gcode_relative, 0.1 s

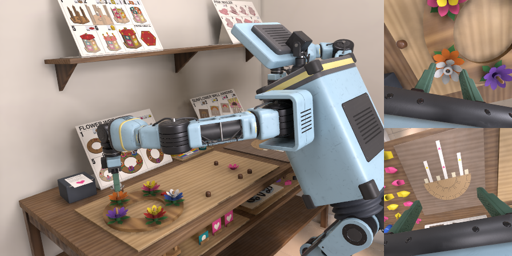R 424 -370 285, 0 0 -100, 0 100 0, 110. L 554 568 94, 0 0 -100, -85 52 0, 47. Base. Camera -467 1177 600, 68 -69 -26, -72 -69 -6

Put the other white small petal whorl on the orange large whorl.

T2 G91 G1 X-0.1 Y0.0 Z-5.9 A0.0 B0.0 C0.0 S35.0
